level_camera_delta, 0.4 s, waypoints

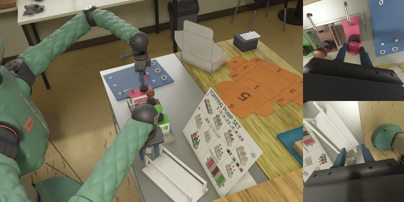R -62 880 657, 0 100 0, -95 0 -32, 46. L -97 880 1133, 0 100 0, 11 0 99, 38. Camera 1082, -4 68 74, 100 6 0

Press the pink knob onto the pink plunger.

R500501500 L500508500500500500512
